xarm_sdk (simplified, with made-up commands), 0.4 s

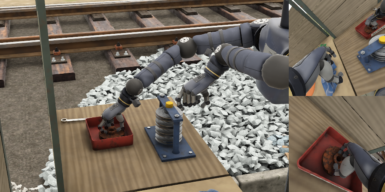R 726 -81 17, 0 0 -100, 98 21 0, 21, tips 16 24 107, 17 75 108, 6 45 62, -10 43 56, -22 42 51. L 436 180 255, 0 0 -100, -98 -19 0, 39, tips 15 -10 115, 15 -84 117, 6 -43 74, -10 -40 66, -21 -39 59. Base. Camera 693 1506 929, -6 -90 -42, -100 7 -1
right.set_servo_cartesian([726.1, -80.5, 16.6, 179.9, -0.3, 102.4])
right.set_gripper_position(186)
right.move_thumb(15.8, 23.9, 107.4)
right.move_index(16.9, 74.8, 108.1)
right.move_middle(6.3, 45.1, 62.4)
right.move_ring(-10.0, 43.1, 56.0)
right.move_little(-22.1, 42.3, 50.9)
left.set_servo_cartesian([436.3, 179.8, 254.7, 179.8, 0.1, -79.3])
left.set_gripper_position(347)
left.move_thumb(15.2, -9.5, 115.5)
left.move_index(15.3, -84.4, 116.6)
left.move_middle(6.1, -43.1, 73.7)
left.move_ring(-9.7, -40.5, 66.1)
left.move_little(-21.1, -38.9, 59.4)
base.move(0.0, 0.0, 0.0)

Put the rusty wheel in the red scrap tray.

right.set_servo_cartesian([725.4, -81.6, 47.5, 180.0, -0.2, 102.4])
right.set_gripper_position(309)
right.move_thumb(13.9, 10.4, 115.3)
right.move_index(15.3, 85.6, 120.2)
right.move_middle(6.3, 44.1, 67.4)
right.move_ring(-10.0, 41.1, 59.0)
right.move_little(-21.1, 40.3, 53.9)
left.set_servo_cartesian([436.2, 179.9, 254.7, 179.8, 0.1, -79.3])
left.set_gripper_position(349)
left.move_thumb(15.7, -9.6, 115.6)
left.move_index(15.3, -84.6, 116.6)
left.move_middle(6.1, -43.2, 73.1)
left.move_ring(-9.8, -40.1, 65.7)
left.move_little(-21.0, -39.5, 58.8)
base.move(-0.2, 0.0, 0.0)
